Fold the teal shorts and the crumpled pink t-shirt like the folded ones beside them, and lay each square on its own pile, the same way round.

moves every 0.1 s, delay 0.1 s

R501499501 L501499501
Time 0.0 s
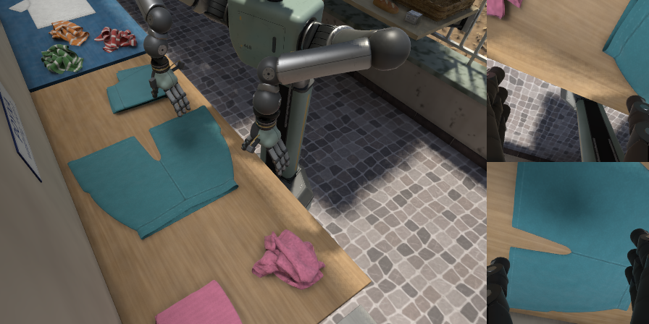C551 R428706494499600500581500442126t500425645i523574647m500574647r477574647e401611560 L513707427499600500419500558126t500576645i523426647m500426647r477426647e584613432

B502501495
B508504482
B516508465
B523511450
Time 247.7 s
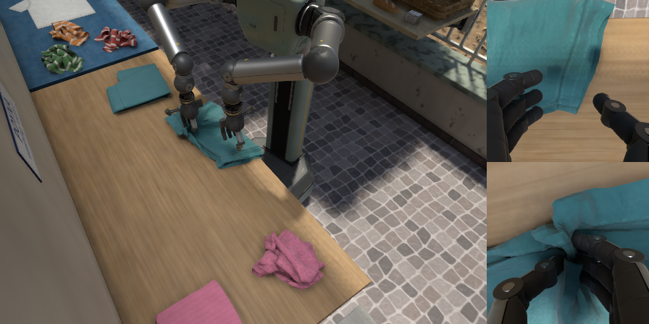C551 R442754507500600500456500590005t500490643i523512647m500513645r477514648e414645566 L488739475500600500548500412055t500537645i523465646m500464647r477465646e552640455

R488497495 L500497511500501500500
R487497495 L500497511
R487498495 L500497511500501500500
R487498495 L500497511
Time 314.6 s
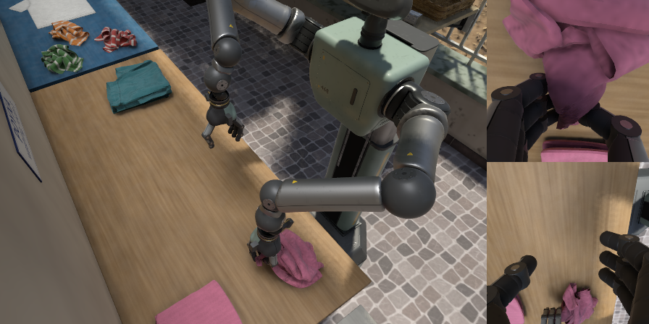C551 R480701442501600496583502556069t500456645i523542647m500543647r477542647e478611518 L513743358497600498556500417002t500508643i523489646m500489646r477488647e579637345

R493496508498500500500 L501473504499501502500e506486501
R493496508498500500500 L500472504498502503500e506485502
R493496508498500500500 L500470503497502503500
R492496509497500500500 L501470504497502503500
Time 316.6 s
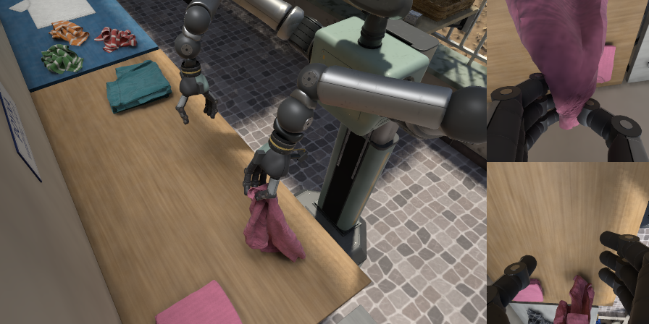C551 R458693461503597477582511556069t500456645i523542647m500543647r477542647e480618549 L506674371467591476537489408002t500508643i523488646m500489646r477488647e597599358

R491495509497500500500 L491470511495505503500e498484517
R492495510498499500500 L491471512495504503500e500479523
R492495509498499500500 L490472512496504503500e499481523
R492495509497500500500 L490472513496504502500
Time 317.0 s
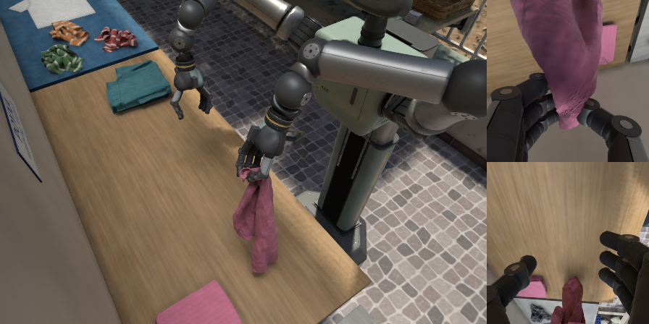C551 R454691465504596473582512557069t500456645i523542647m500543647r477542647e481620553 L501661376461588472531484406001t500508643i523488647m500489646r477488647e597591366

R492496508 L489473512496504502500
R492496508498500500500 L489475512496504503500
R493496507498500500500 L489476512496503503500
R494495507498500500500 L489477512496503503500
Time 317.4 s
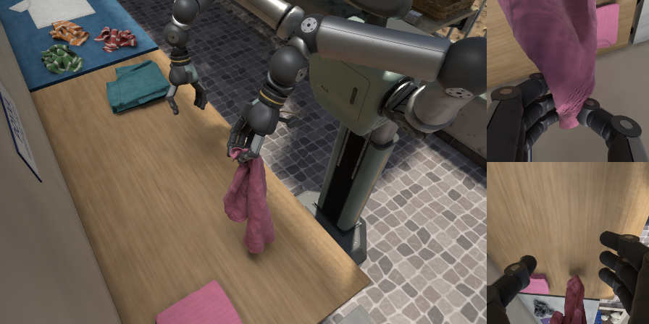C551 R449689469504595469582514556069t500456645i523542647m500543647r477542647e482622557 L495649382456584469526479406001t500508643i523488647m500489646r477488647e595585375

R494495507498500500500 L490478512496504502500
R494496507498500499500 L490478512496504502500
R494496506498500500500 L490480511496503502500e494492518
R494496505498500500500 L490482510497503502500
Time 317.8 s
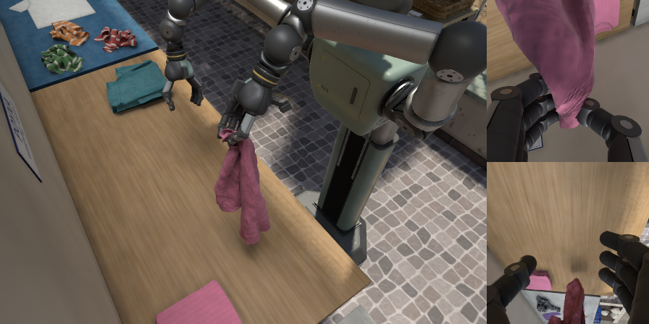C551 R446688472505594467582515556069t500456645i523542647m500543647r477542647e483623559 L490641387453582467522474406001t500508643i523488647m500489646r477488647e593583380

R495496505 L491483510497503502500
R496497505499500500500 L492484510497502502500
R497497504498500500500 L492485509497502502500
R497497504 L492486508497502502500
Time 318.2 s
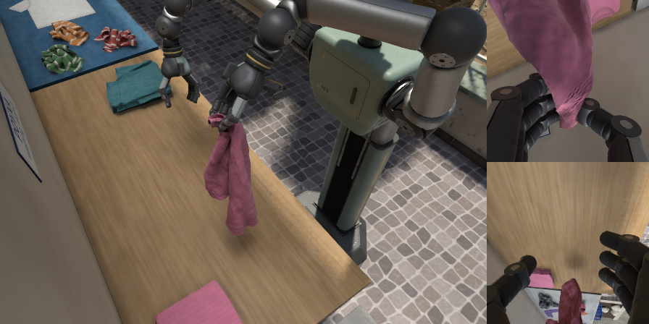C551 R443687474505593464582516555069t500456645i523542647m500543647r477542647e483624561 L485634391449579465519471406001t500508643i523488647m500489646r477488647e591580387

R497497504499500500500 L493488508498502502500
R498498503499500500500 L495490506498502502500
R499498502 L498493503
hold
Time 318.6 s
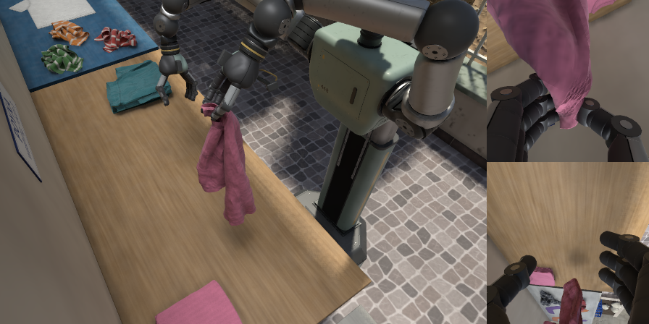C551 R441686476506593463582517555069t500456645i523542647m500543647r477542647e484624562 L482629394447576464517468407001t500508643i523488647m500489646r477488647e589579391

hold
hold
L502499500
hold
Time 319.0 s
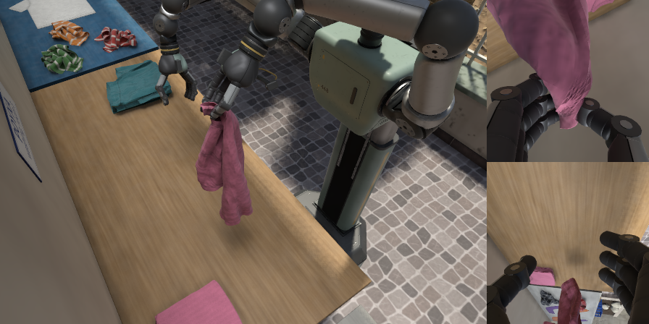C551 R441686476506593463582517555069t500456645i523542647m500543647r477542647e484624562 L482629394446576464517468407001t500508643i523488647m500489646r477488647e589579391

R503499499 L503499500
hold
L503499499
hold
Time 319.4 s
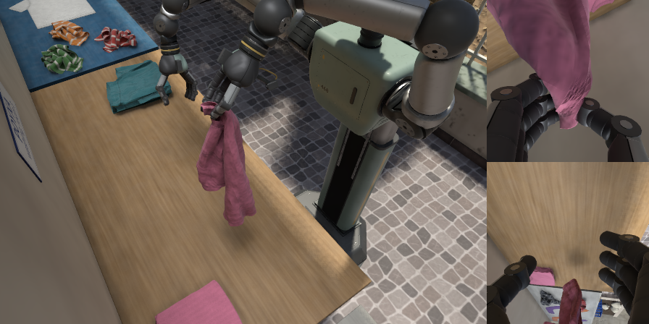C551 R441686476506593463582517555069t500456645i523542647m500543647r477542647e484624562 L482629394446576464517468407001t500508643i523488647m500489646r477488647e589579391

hold
hold
hold
hold
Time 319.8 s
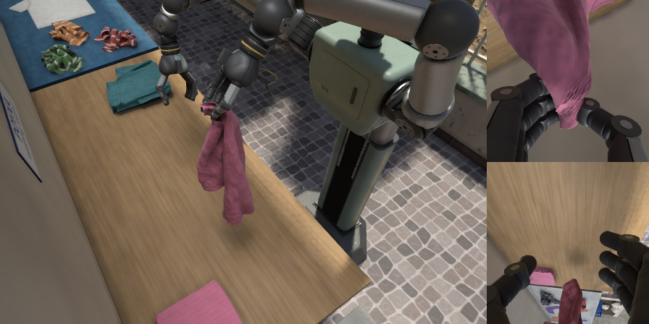C551 R441686476506593463582517555069t500456645i523542647m500543647r477542647e484624562 L482629394446576464517468407001t500508643i523488647m500489646r477488647e589579391

hold
hold
hold
hold
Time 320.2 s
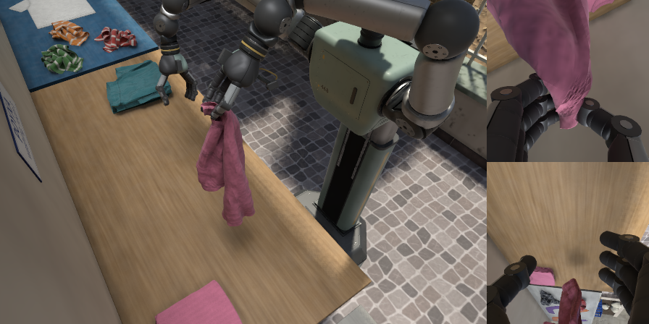C551 R441686476506593463582517555069t500456645i523542647m500543647r477542647e484624562 L482629394446576464517468407001t500508643i523488647m500489646r477488647e589579391

hold
hold
hold
R501495498499499500500t500502500i500497500m500497500r500498500 L503499499500502500500
R501490496497499499500t500501500i500499500m500499500r500499500 L503499499500504500500
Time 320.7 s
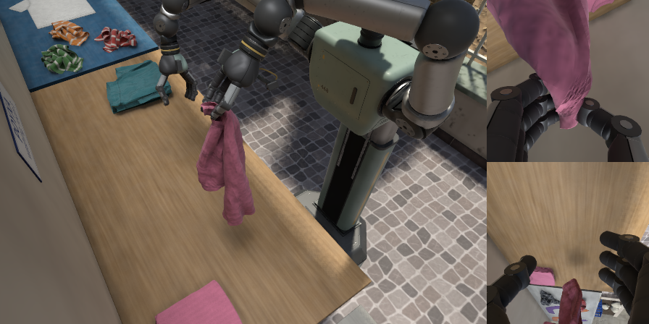C551 R441686476506592462582517555069t500456645i523542647m500543647r477542647e484624562 L482629394446576464517468407001t500508643i523488647m500489646r477488647e589579391

R501487495497499498500t500509499i500495500m500495500r500495500 L503499499500505500500
R501486494496499497500t500501500i500499500m500499500r500499500 L503499499500505500500
R501486493496499497500t500501500r500499500 L503499499500506500500
R502485493496499497500t500513498i500493499m500493499r500493499 L503500500500507500500
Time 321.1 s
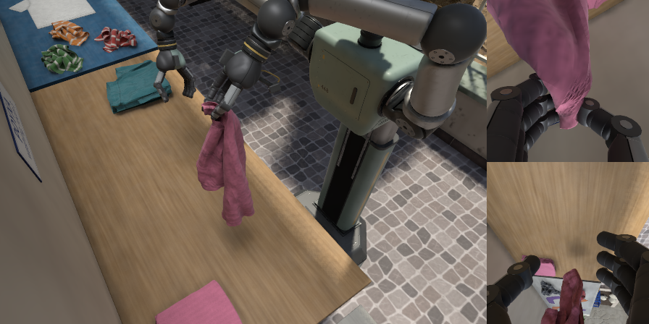C551 R441681473510590458581517555062t500460645i523539647m500540647r477540647e484624561 L482629394444576468510468406001t500508643i523488647m500489646r477488647e591579388

R502484492495499497500t500501500i500499500m500499500r500499500 L503500499500507500500
R502483491494499497500t500506499i500496500m500496500r500496500 L503499499501508500500
R502482490494499496500t500495500i500502500m500502500r500502500e500495495 L504499499501508500500e507503491
R503482489494499496500m500501500r500501500 L504499498500509500500
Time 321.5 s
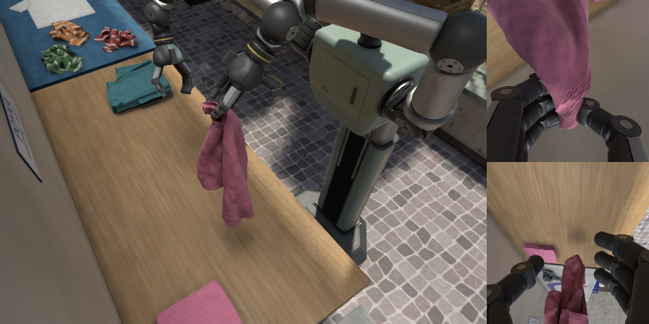C551 R441673469516585450581517555054t500464644i523536646m500537646r477536646e483622559 L483629394440577476498468405001t500508643i523488647m500489646r477488647e595581383

R503482489494499496500i500502500 L504499498500509500500
R504482488493499496500 L503499499500509500500
R504483487493499496500 L503499499500510500500
R504484487493498495500 L503499499500510500500
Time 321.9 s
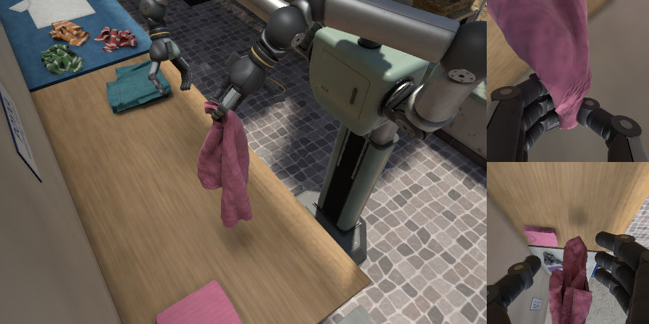C551 R443666464521580443582517555059t500461644i523538646m500538646r477537646e483621558 L483629394438576483486468406001t500508643i523488647m500489646r477488647e597582379

R506484486493498495500 L504500499500510500500
R507485486493499496500 L503500499500511500500
R507486486493499496500 L503499499500511500500
R507486486494499495500 L504498499500510500500
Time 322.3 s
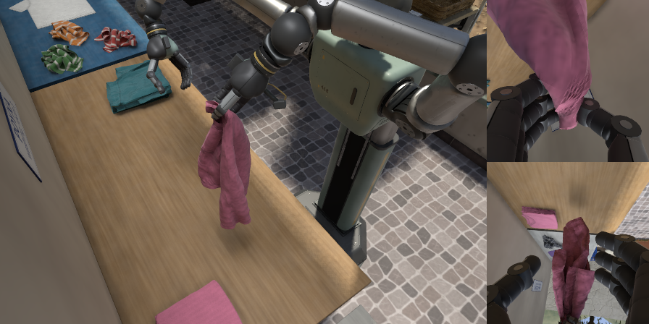C551 R445659457529571435582517555059t500461644i523538646m500538646r477537646e481623556 L484629394436576494469468411001t500508643i523488647m500488646r477488647e601585372

R508488486495499495500 L504499499500510500500
R509488484495499495500 L503500498501510500500
R509489483495499495500 L503500498501510500500
R509490483495499495500 L503499498500510500500
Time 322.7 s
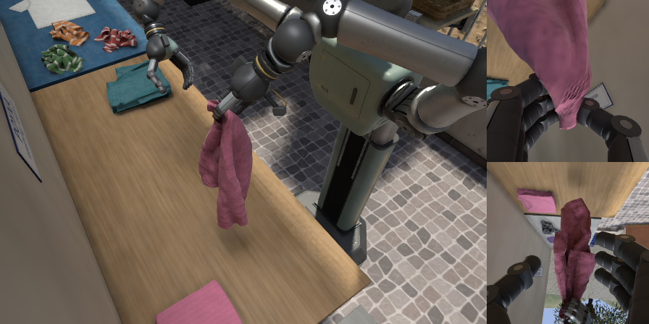C551 R448654451535563431582515555059t500461644i523538646m500538646r477537646e480625554 L485629393436577505456468416001t500507643i523488647m500488646r477488647e603588368

R510491484496499495500 L503499499500509500500
R510491484496499495500 L503498500500509500500e502502496
R510492485496500495500 L503499499500508500500
R510493485496500496500 L503499499500508500500
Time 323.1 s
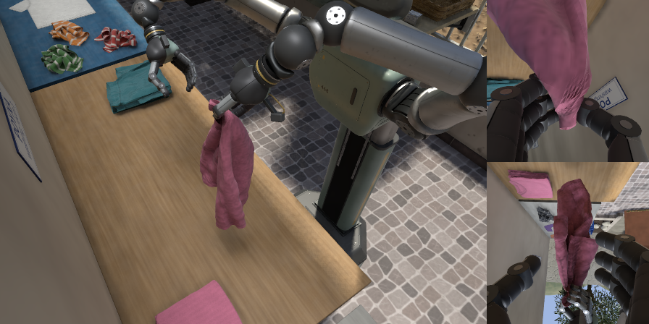C551 R451651444540557428582512556059t500461644i523538646m500538646r477537646e478626553 L485629393437577512446468422001t500507643i523488647m500488646r477488647e604589366

R510494486496499496500 L503499499500507500500
R510495486497499496500 L502499499500507501500
R509496487497500497500 L502500499500506500500
R509495488497500497500 L503499499500506500500
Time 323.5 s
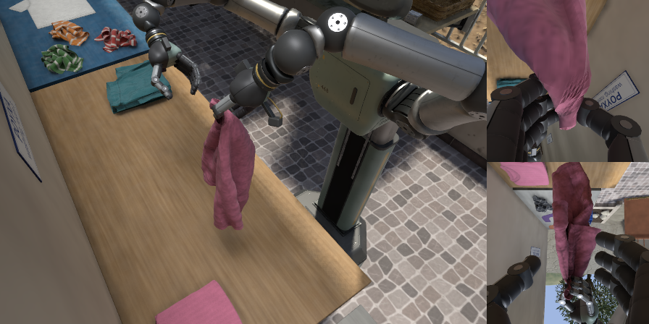C551 R455649437544551426583510556059t500461644i523538646m500538646r477537646e476631551 L485629393439577519438468429001t500507643i523488647m500488646r477488647e604591364

R508496491497500498500 L503498500500505500500
R507498492498499498500 L502499500500504500500
R504498495
L502500500500501500500
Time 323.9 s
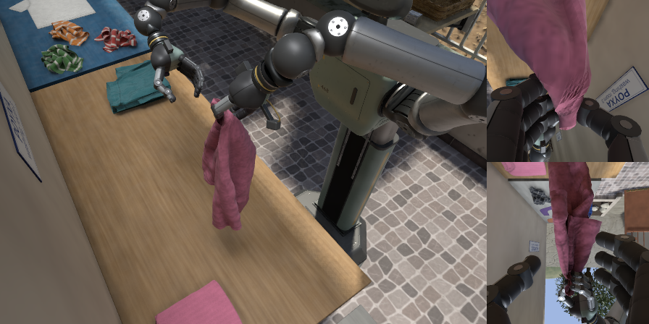C551 R457648434546547425582508556059t500461644i523538646m500538646r477537646e475632550 L486629393440577523434468432001t500507642i523488647m500488646r477488647e604592363

R502499500
hold
hold
hold
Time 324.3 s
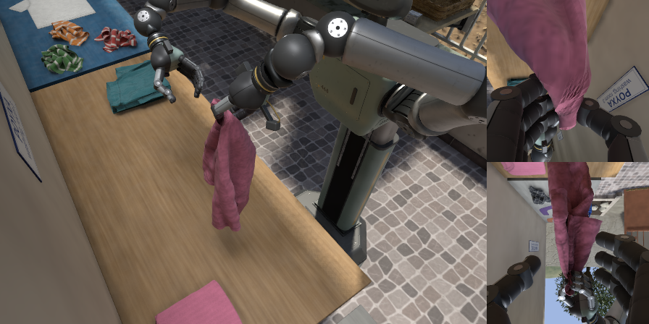C551 R457648434546547425582508556059t500461644i523538646m500538646r477537646e475632550 L486629393440577523433468433001t500507642i523488647m500488646r477488647e604592363

hold
hold
hold
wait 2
R503499496t500503500i500497500m500497500r500497500
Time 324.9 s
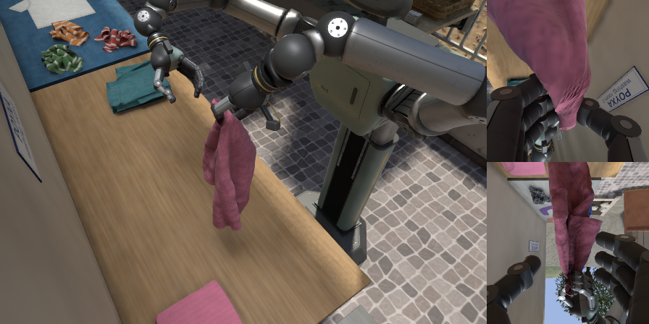C551 R457648434546547425582508556059t500461644i523538646m500538646r477537646e475632550 L486629393440577523433468433001t500507642i523488647m500488646r477488647e604592363

R504500491500500499500t500505500i500495500m500495500r500495500
R505502487501500498500
R505502485t500505500i500495500m500495500r500495500
R507502483501500498500t500504500i500495500m500495500r500495500
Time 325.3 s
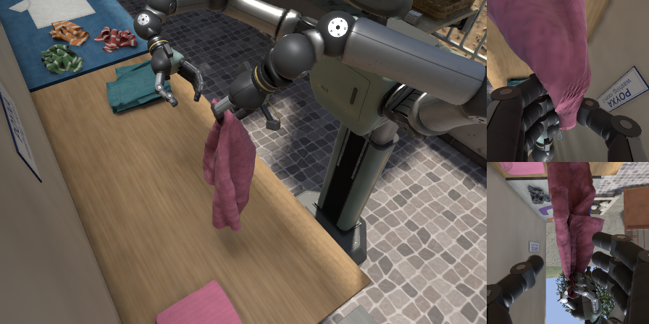C551 R459649429547547425582506556050t500465644i523533646m500533646r477533646e473633546 L486629393440577523433468433001t500507642i523488647m500488646r477488647e604592363

R508503483502501498500t500504500
R508504482502501498500t500507499i500497499m500497499r500496499
R509504481502500498500t500500501i500499500m500499500r500499500
R509505481501500498500t500502500i500499500m500499500r500499500e496500485
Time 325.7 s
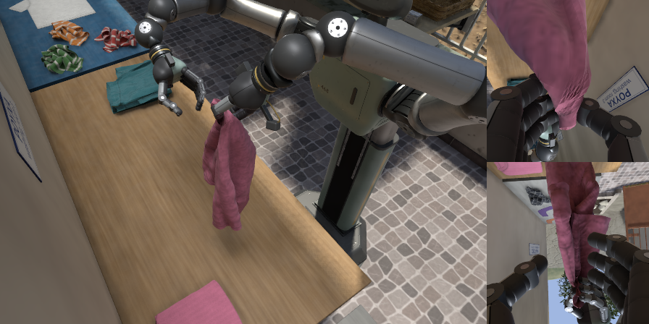C551 R462650421549547427583502556041t500470644i523529646m500529646r477529646e472633540 L486629393440577523433468433001t500507642i523488647m500488646r477488647e604592363

R510506481501500498500t500511498i500494499m500494499r500494499e497499487
R510506483t500501500i500500501m500500501r500500501e496503487
R510505485t500498501i500501501m500501501e496504488
R509505486m500503501r500503501
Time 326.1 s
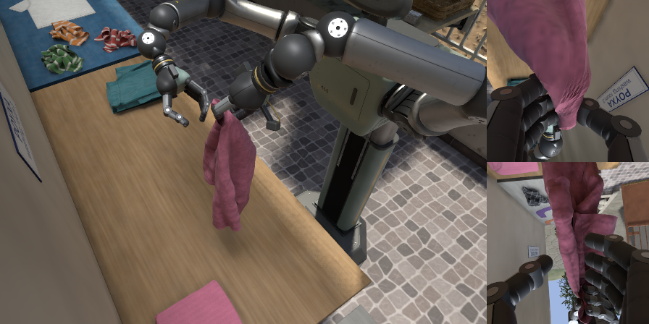C551 R465653413550547427583500556038t500472644i523528647m500528647r477527647e470634536 L486629393440577523433468433001t500507642i523488647m500488646r477488647e604592363

R509505488i500501500
R508505490
R507504492
hold
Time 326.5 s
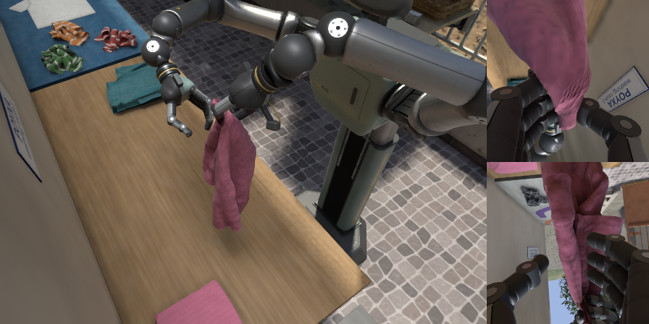C551 R468655409550547427583500556042t500470645i523529647m500529647r477529647e470635533 L486629393440577523433468433001t500507642i523488647m500488646r477488647e604592363

hold
hold
hold
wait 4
R503501498
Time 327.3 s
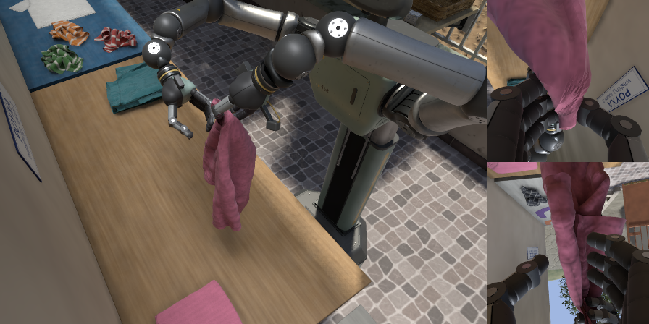C551 R468656408550547427583500556042t500469645i523529647m500529647r477529647e469635533 L486629393440577523433468433001t500507642i523488647m500488646r477488647e604592363

R505503494
R507504491
R509505489
R510506488
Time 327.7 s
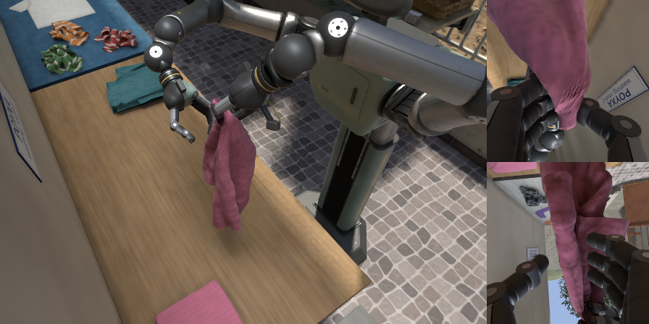C551 R470657405550547427583500556042t500469645i523529647m500529647r477529647e469636531 L486629393440577523433468433001t500507642i523488647m500488646r477488647e604592363

R510507488
R509506489
R508505489
R508505491
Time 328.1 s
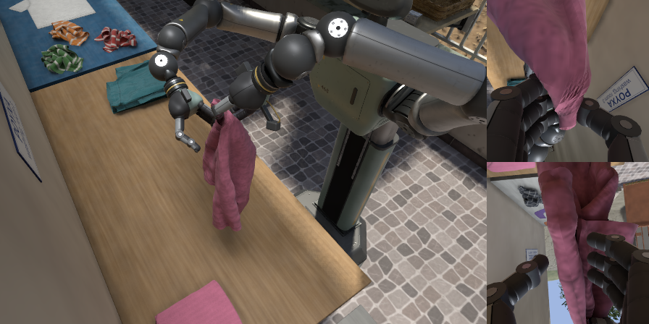C551 R474661400550547427583500556042t500469645i523529647m500529647r477529647e468637528 L486629393440577523433468433001t500507642i523488647m500488646r477488647e604592363

R506504493
R504502497
hold
hold
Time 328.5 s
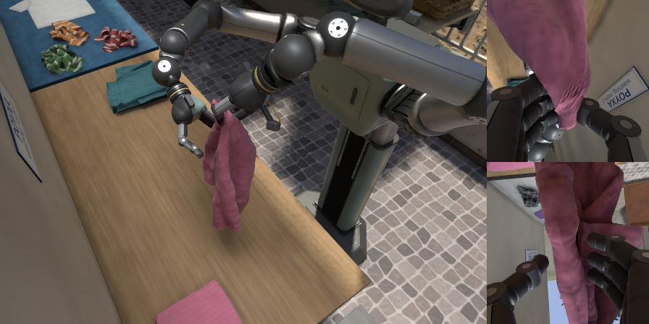C551 R476662397550547427583500556042t500469645i523529647m500529647r477529647e468638525 L486629393440577523433468433001t500507642i523488647m500488646r477488647e604592363

hold
Rt500504500i500496500m500496500r500496500
Rt500508500i500493500m500493500r500492500
Rt500511500i500490500m500490500r500489500
Rt500512500i500489500m500489500r500488500
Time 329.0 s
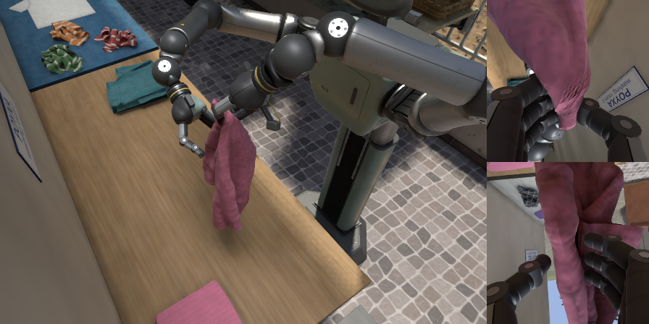C551 R475662398550547427583500556033t500474645i523524647m500525647r477524647e468638525 L486629393440577523433468433001t500507642i523488647m500488646r477488647e604592363

Rt500512500i500488500m500488500r500489500
Rt500512496i500494498m500493498r500493498
Rt500524488i500487495m500487495r500486494
Rt500530483i500484493m500483493r500482492
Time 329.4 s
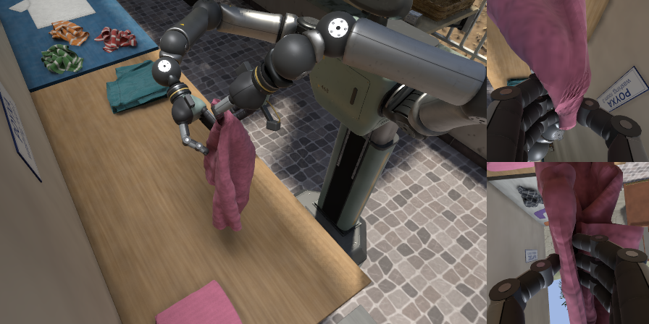C551 R475662398550547427583500556007t500487644i523513646m500513646r477512646e468638525 L486629393440577523433468433001t500507642i523488647m500488646r477488647e604592363

Rt500522488i500487495m500487495r500487495
Rt500515492i500494498
Rt500509496i500499501m500485495r500498501
Rt500504499i500503503m500487496r500501502
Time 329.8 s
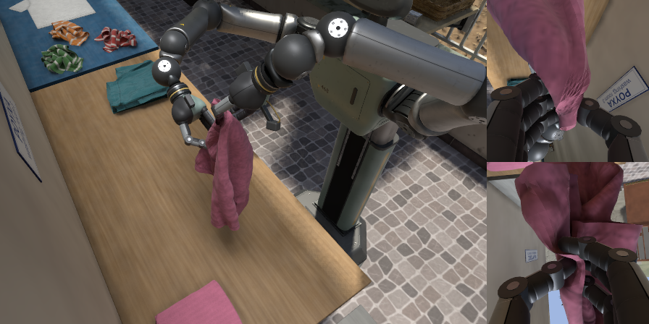C551 R475662398550547427583500556000t500500638i523500641m500514647r477500641e468638525 L486629393440577523433468433001t500507642i523488647m500488646r477488647e604592363

Rt500501501i500504503m500489497r500503502
Rt500498502i500505503m500491497r500503502
Rt500497503i500504502m500492498r500503502
Rt500496503i500503502r500503502
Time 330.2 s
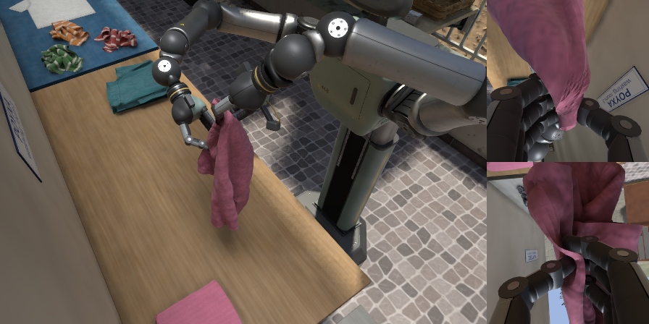C551 R475662398550547427583500556000t500499640i523504644m500514648r477503644e468638525 L486629393440577523433468433001t500507642i523488647m500488646r477488647e604592363

Rt500495503i500503501m500493498
Ri500502501
Rt500497502
Rm500496499
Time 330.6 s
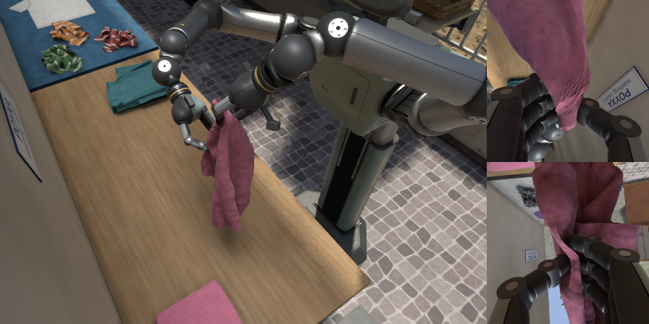C551 R475662398550547427583500556000t500494643i523507646m500511648r477505646e468638525 L486629393440577523433468433001t500507642i523488647m500488646r477488647e604592363

Rt500498501r500501501
hold
hold
Rt500510494i500504501m500492495r500505500
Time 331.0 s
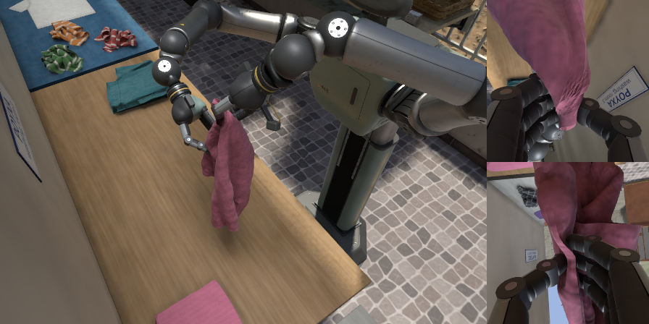C551 R475662398550547427583500556000t500492644i523507646m500510647r477506647e468638525 L486629393440577523433468433001t500507642i523488647m500488646r477488647e604592363

Rt500512493m500489494
hold
Rm500488493
hold
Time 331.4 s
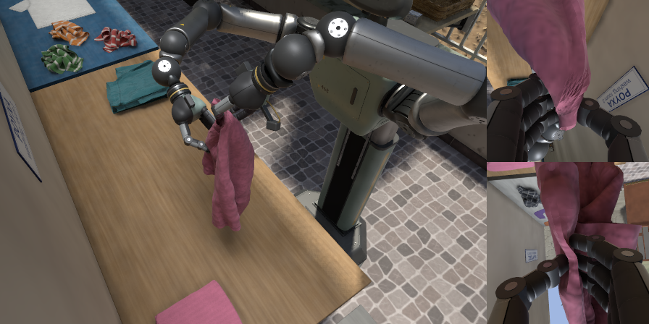C551 R475662398550547427583500556000t500494643i523511647m500510646r477511646e468638525 L486629393440577523433468433001t500507642i523488647m500488646r477488647e604592363

Rm500487493
Rm500486493
Rm500485493
hold
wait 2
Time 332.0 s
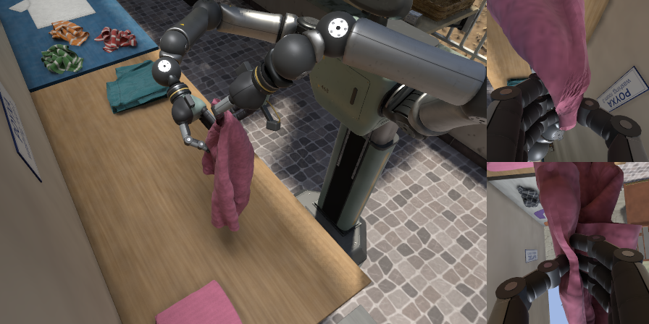C551 R475662398550547427583500556000t500495642i523511647m500511646r477511646e468638525 L486629393440577523433468433001t500507642i523488647m500488646r477488647e604592363

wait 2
R501498501
R500494502501500502500 L502500499
R499490504503500504500 L503501496
R499487505504501505500 L503502495
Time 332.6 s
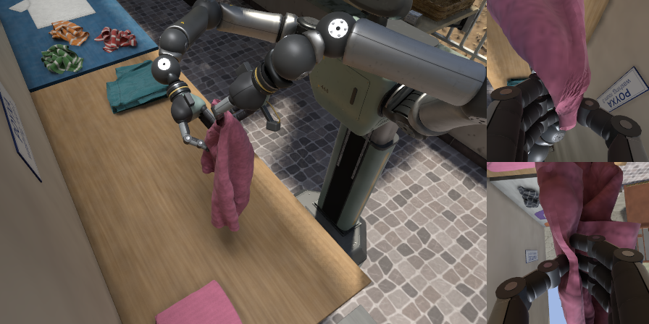C551 R475660398548550428583501556000t500495642i523511647m500511646r477511646e468636525 L486629392440577523433468433001t500507642i523488647m500488646r477488647e605592363

R499485505505501506500 L504502494
R498484506506500507500 L503502494
R498483507506500507500 L503503495
R497482507507501508500 L502503497
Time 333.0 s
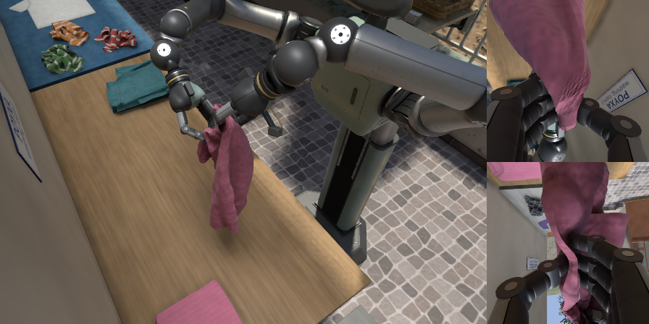C551 R473654401542560432583504556000t500495642i523511647m500511646r477511647e471626523 L487631389440577523433468433001t500507642i523488647m500488646r477488647e606593361

R497482508507501509500 L502503499501501500500
R497481509508501509500 L502504500502502500500
R497481508508501509500 L501504501503502500500
R498481508508501510500 L501504501503503501500
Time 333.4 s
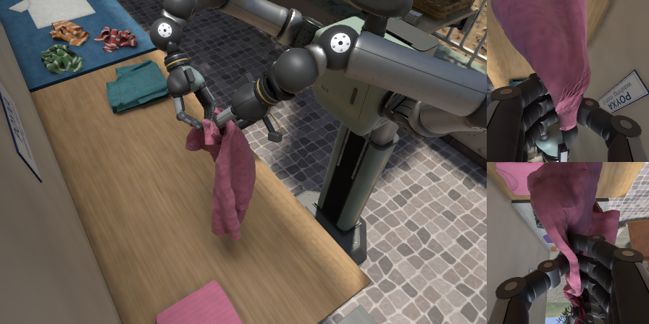C551 R471648404534571438583509555000t500495642i523511647m500511646r477511647e475617521 L487633389440576526432469433001t500507642i523488647m500488646r477488647e606594360

R497482509509501510500 L501504500503503501500
R497483509509501510500e523467484 L501505501503503500500
R498484509509501510500 L501505501503503500500
R498485509510502510500 L500504502503502500500
